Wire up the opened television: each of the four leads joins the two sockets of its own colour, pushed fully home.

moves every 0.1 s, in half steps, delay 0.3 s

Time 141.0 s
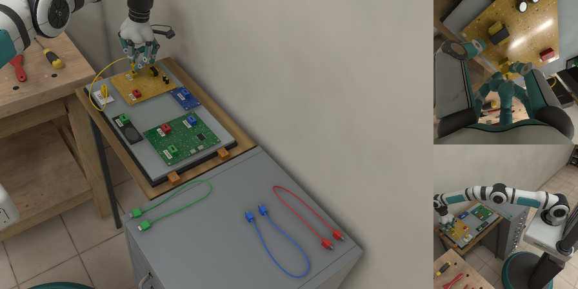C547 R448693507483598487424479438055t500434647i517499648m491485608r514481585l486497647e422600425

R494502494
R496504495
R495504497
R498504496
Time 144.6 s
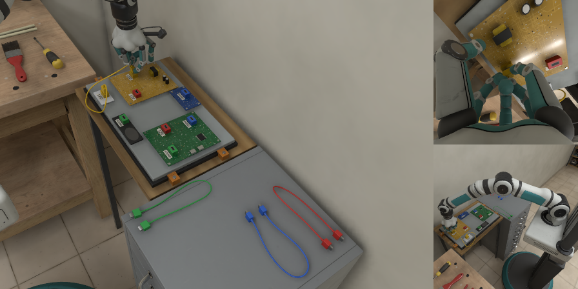C547 R448696507502600503424504435051t500434647i518503647m492489625r513483593l487499646e417582422

R499518497
R499520497
R499522497
R498522496
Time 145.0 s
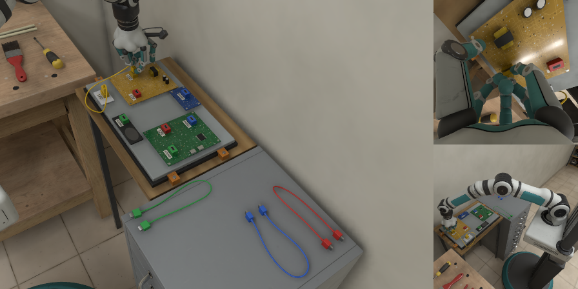C547 R448697508502600504424504435052t500434647i518504647m492488624r513483593l487499645e417583423

R498524496
hold
Rm503506508
Rm504511512
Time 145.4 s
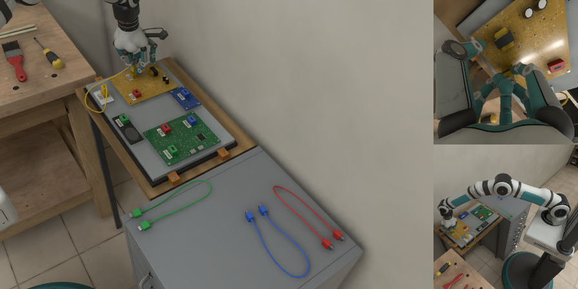C547 R448697508502600504424504435052t500434647i518504647m493487624r513483593l488500645e417584423

Rm506515514
Rm505517514
Rm504517514
Rm504518514
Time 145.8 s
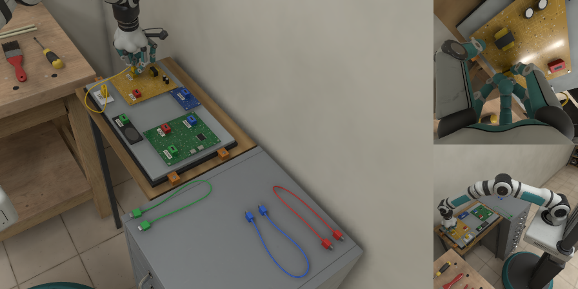C547 R448697508502600504424504435052t500434647i518504647m493488626r513483593l488500645e417584423

Rm506516513
R500516496
R499504497
R499492497
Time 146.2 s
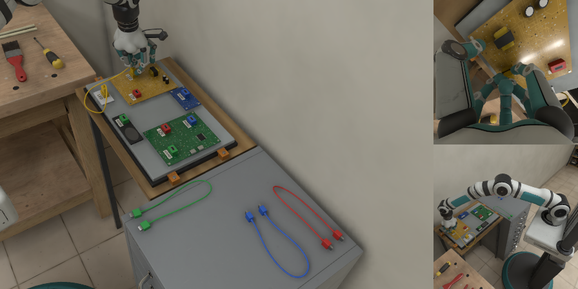C547 R448698508502600503424504435050t500434647i518504647m491492628r513483593l487500645e417584423

R499492497m506501504
R500494496m509500504
Rm506500503
Rm503502503l511500494
Rm501503502l511501494
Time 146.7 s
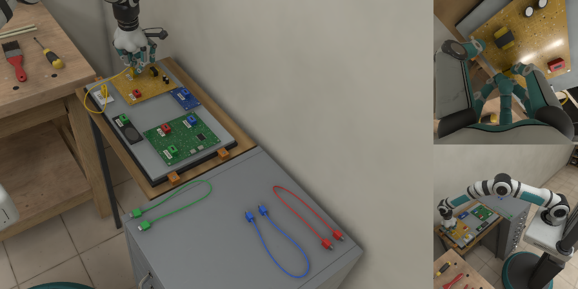C547 R448697508502600503424503435049t500434647i518504648m493492630r513483593l488500646e417583423

hold
Ri503499500m498497493l494498500
Ri505499500m495493488l492497500
R501496498i506498500m495493487l492496500
Rm496494488l492497499
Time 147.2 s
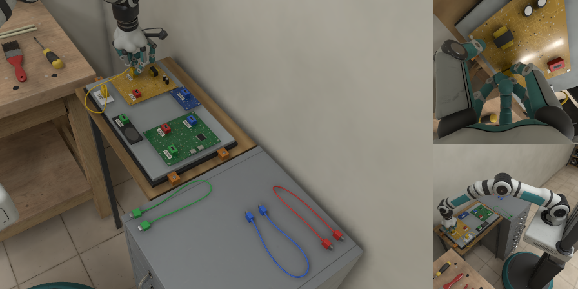C547 R448697508502600503424503435050t500434647i519503648m493490627r513483593l487499646e417582422

Ri500496500m497496489l495497500
Ri498494499m497496490l498498501
Ri498494499m497497490l501499502
Ri499496499m497497490
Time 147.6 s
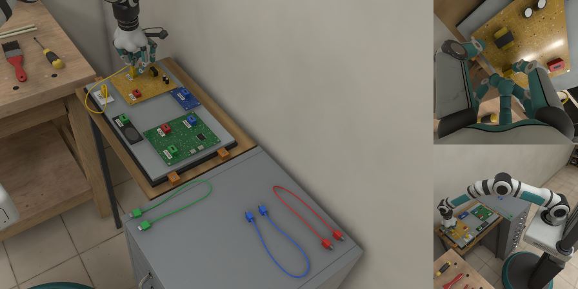C547 R448697508502600504424504435055t500434647i523499648m490485616r513482590l477494645e417582422

Rm497497490
Ri500499500m497497490
Ri500499500m497497490l500499500
Rm497498490
Rm497498490
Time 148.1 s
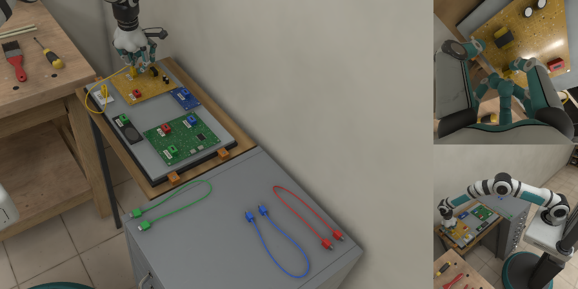C547 R448697508502600504424504435055t500434647i521494647m490484612r513481587l479493647e417582422

R499494497m497498489
R501482494m496497489
R503466490m496497489
R506446490500502500500m497497489
R508432486502506501500
R514420476503520502500m497497489
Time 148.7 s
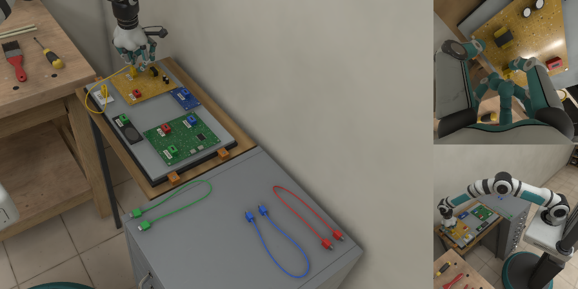C547 R449694507502600504424504435055t500434647i521493647m490485611r514481587l478493647e417579421

R521412464501536505500m496498489
R530418448501550507500m496498489
R540434433499558511500m496498489
R545456425496560511500m497497489
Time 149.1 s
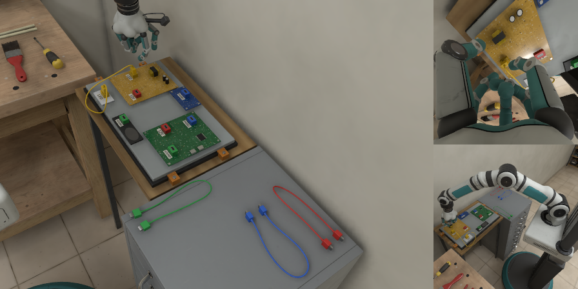C547 R452675501500600505412503452055t500434647i521493647m491485610r514481586l478493647e417567415

R549474422493562512500m497497488
R546488423492562514500
R546494423492564514500
R545498425490564513500
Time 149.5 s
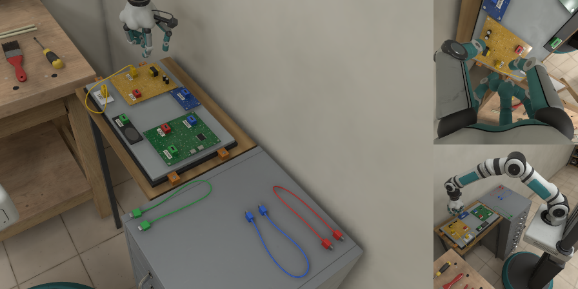C547 R461667488495600504401495491055t500434647i521493647m490485609r514481586l478493647e422556405

R545498425490564513500
R544498426490564513500
R543498428490564513500
R542496430489566512500
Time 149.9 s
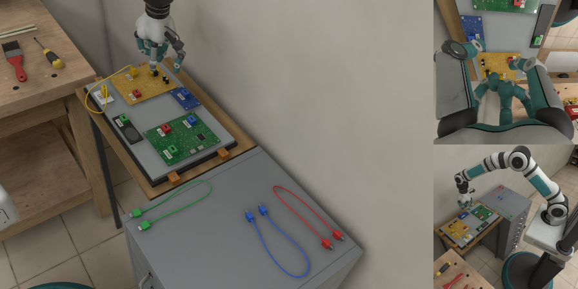C547 R472667469485599502412485545055t500434647i521493647m491485609r514481585l478493647e428552398

R541496431489566512500
R541498431490564513500
R541498431490566513500
R541498431489566512500
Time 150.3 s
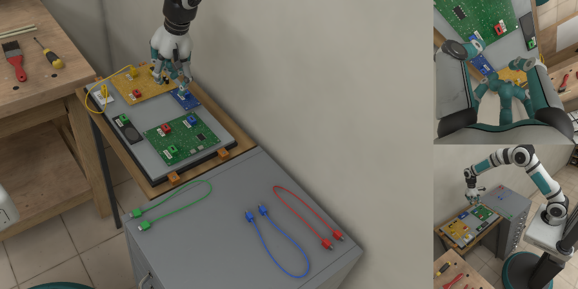C547 R480666456478597504441483579055t500434647i521493647m491485609r514481585l478493647e434550391

R540498433489566515500
R540496433489564515500
R540498433489564515500
R539498432488566516500
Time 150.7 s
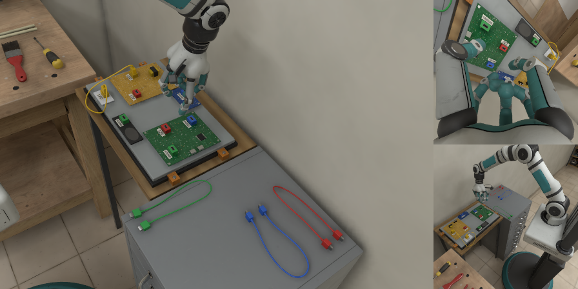C547 R489666442471595509488487598055t500434647i521493647m491485609r514481585l478493647e440549384

R539498432488566516500
R538498434488564516500
R538498434488564516500
R539498432490564517500
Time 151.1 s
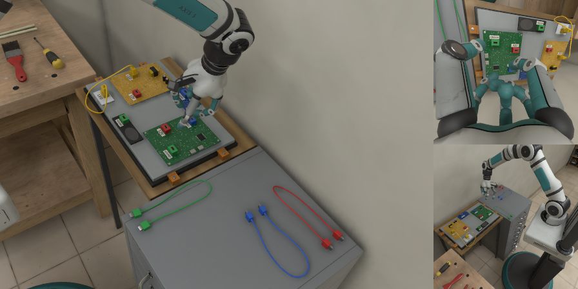C547 R497666428466593517538497592055t500434647i521493647m491485609r514481585l478493647e446549376

R540498430489564519500
R540498430491564520500
R540498430491564520500
R540498430491564520500
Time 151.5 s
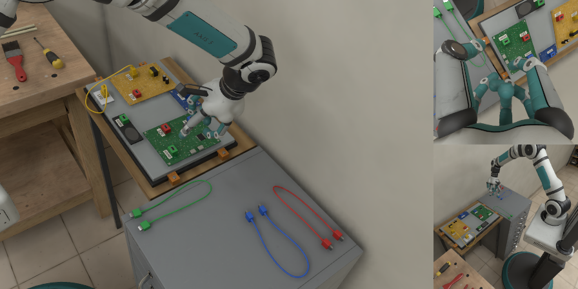C547 R506666414465590527577511563055t500434647i521493647m491485609r514481585l478493647e450550367

R540498430491562520500
R541498429493562521500
R542500427494562522500
R543508425493562524500
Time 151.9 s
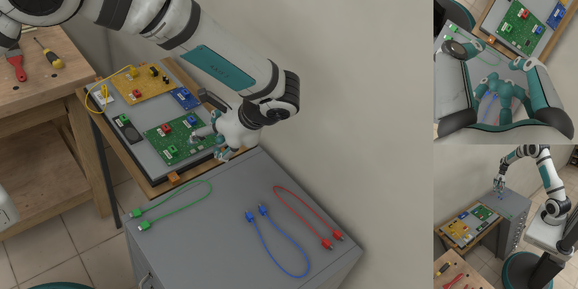C547 R515665399466586538594528520055t500434647i521493647m491485609r514481585l478493647e455552358

R542518427495560525500
R539538432496558528500
R537554438497556530500
R530574451496552532500
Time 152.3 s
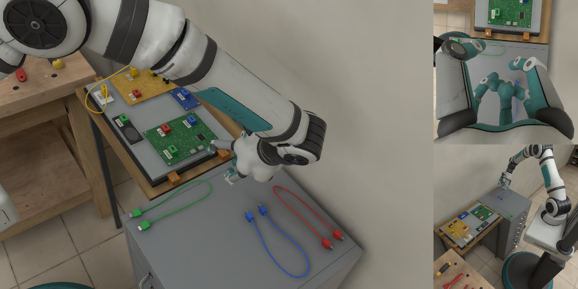C547 R526668382472582550583547470055t500434647i521493647m491485609r514481585l478493647e460557348

R521586464495548534500
R514588476497540530500
R510582483497532526500
R504566489498524520500
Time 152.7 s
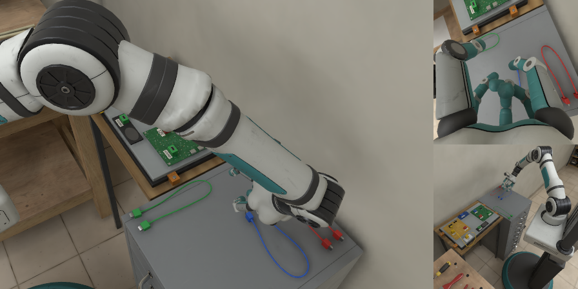C547 R532683373472577557555562444055t500434647i521493647m491485609r514481585l478493647e469572340

R502550492499518513500
R501536494499512506500
R500526496499506502500
R501512498500502500500
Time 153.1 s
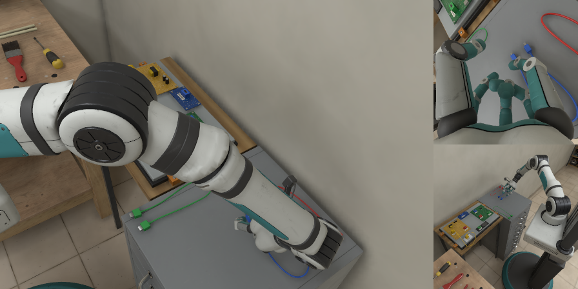C547 R534698370471573562533568435055t500434647i521493647m491485609r514481585l478493647e474586337

hold
hold
hold
hold
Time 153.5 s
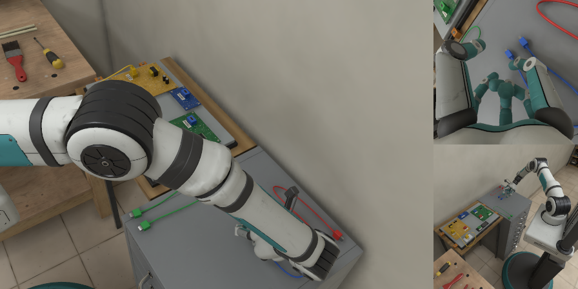C547 R535702369472573563530568434055t500434647i521493647m491485609r514481585l478493647e475590336

hold
hold
R495498501
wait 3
R501502507501498498500
R504508516503496495500
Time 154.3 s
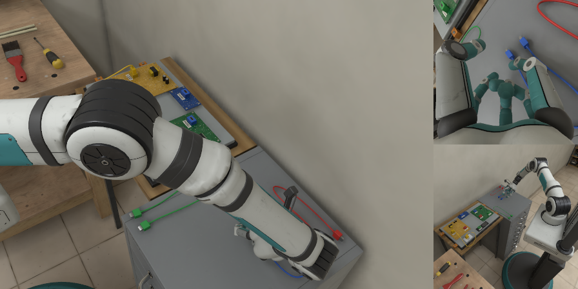C547 R535702369472573563530568434055t500434647i521493647m491485609r514481585l478493647e475589336

R505514524505490487500
R506516526507486479500
R500520528508488482500
R494524527507492488500
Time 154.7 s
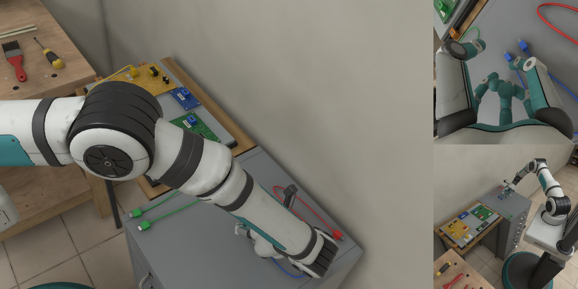C547 R536704373473573563536568436055t500434647i521493647m491485609r514481585l478493647e475592338

R493522521
R492514514
R494504506
hold
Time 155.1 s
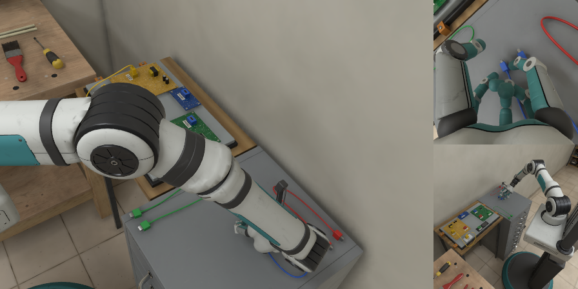C547 R536709378476572565546567442055t500434647i521493647m491485609r514481585l478493647e476594340

R497498501
hold
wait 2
Ri489503498m497498488l510503499
Ri487504496l513505496
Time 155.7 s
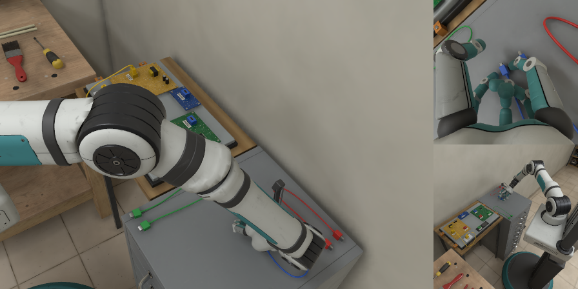C547 R535710379476572565546567442055t500434647i521493647m491485609r514481585l478493647e476595341

Ri487504495l514505495
Ri486505493l515505492
Ri486504493m497498488l516505491
Ri486503493l516504491
Rl515503491
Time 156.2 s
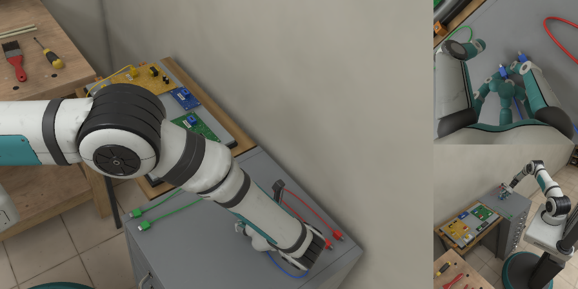C547 R535710379476572565546567442055t500434647i512497644m491485608r514481585l488497645e476595341

Ri486501492
Rm497498488
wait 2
R496482502498498499500
R494462506496498500500
R492438514489498503500
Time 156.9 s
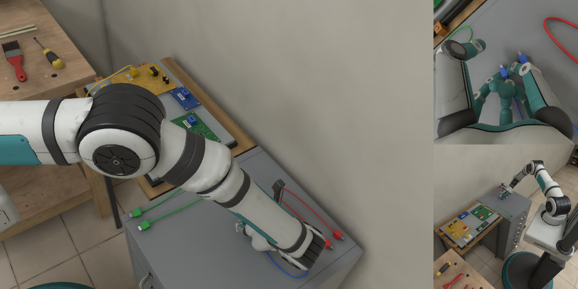C547 R535710379476572565546567442055t500434647i512498645m491485607r514481585l489498645e476595341

R487426523483496506500
R480420544475494507500
R469424563468494507500
R459440580465494505500
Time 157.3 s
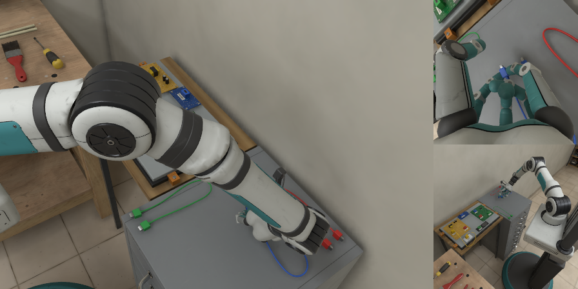C547 R534699382473577558546563438055t500434647i511498645m491485607r514481585l488499645e474584344

R456462590465494501500
R453478595465496496500
R452486597466496492500
R449490598468496487500
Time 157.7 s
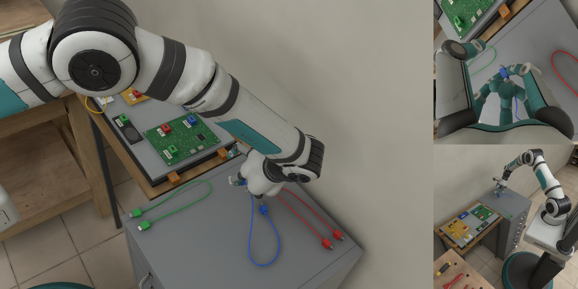C547 R526687398469588536547548426055t500434647i511498645m491485607r514481585l488499645e466570359

R449490598471496481500
R449490598477498480500
R449492598482498478500
R448500595488498477500
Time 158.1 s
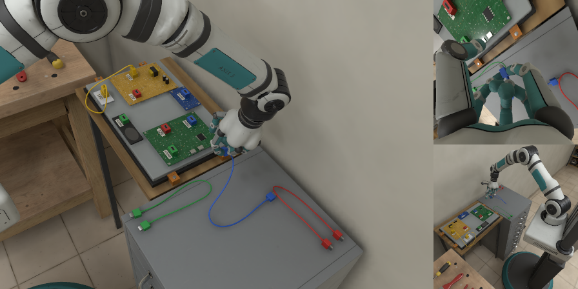C547 R516685418477596513553524418055t500434647i511498645m491485607r514481585l488499645e457563375

R451506590490498478500
R459518576494498483500
R470530557498498487500
R479532532499500493500
